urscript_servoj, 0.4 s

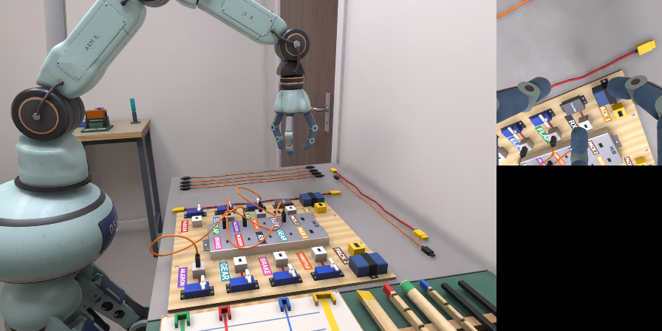R joints 2 30 83 0 58 53, 551 -23 141, 1 -1 -100, 57 -82 1, 59, tips 0 -38 147, 33 19 147, -32 19 147. Torso joints 270. Base. Camera 302 -831 367, 15 94 -31, 98 -17 -4
servoj([0.0396, 0.5167, 1.4529, 0.0003, 1.0158, 0.9261])
rq_move(149)
set_thumb([0.000, -0.038, 0.147])
set_index([0.033, 0.019, 0.147])
set_middle([-0.032, 0.019, 0.147])
set_torso([0.270])
set_base([0.000, 0.000, 0.0000])

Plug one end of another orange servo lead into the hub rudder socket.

servoj([-0.0793, 0.7292, 1.1582, -0.0126, 1.0906, 1.1072])
rq_move(148)
